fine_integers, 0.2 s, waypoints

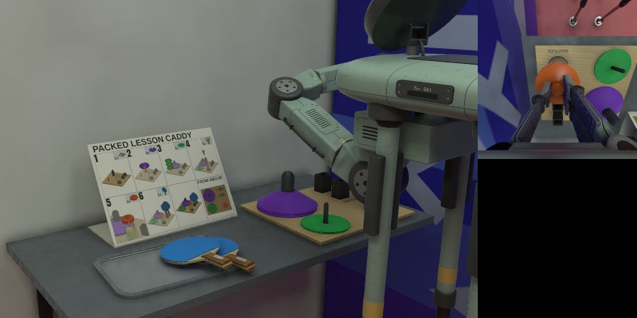R 487 -331 232, -1 0 -100, 1 100 0, 19. Base. Camera -621 1055 643, 77 -58 -26, -60 -80 0
48726,-33140,23192,-156,-31337,45,1950,0,0,0

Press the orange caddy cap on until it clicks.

48724,-33141,23121,-96,-31425,7,891,-19,40,0
